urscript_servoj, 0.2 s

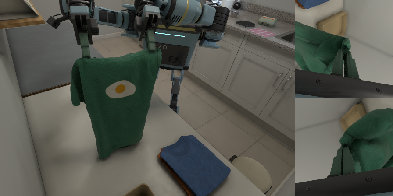R joints 140 35 -84 66 -88 53 97, 755 -199 388, 76 40 -51, -44 -25 -86, 2. L joints 146 -6 -87 62 -128 95 -5, 662 -30 387, 82 28 -50, 44 25 86, 5. Torso joints 364. Base. Camera 1174 38 626, -76 -10 -65, -18 98 6
servoj([2.4371, 0.6043, -1.4689, 1.1539, -1.5407, 0.9165, 1.6849]) # right
rq_move(251) # right
servoj([2.5401, -0.1108, -1.5193, 1.0743, -2.2332, 1.6645, -0.0800]) # left
rq_move(244) # left
set_torso([0.364])
set_base([0.000, 0.000, 0.0000])

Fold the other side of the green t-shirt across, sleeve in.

servoj([2.4344, 0.6506, -1.4834, 1.2283, -1.5405, 0.9621, 1.7143]) # right
rq_move(255) # right
servoj([2.5174, -0.1106, -1.5012, 1.1229, -2.2039, 1.7016, -0.0302]) # left
rq_move(255) # left
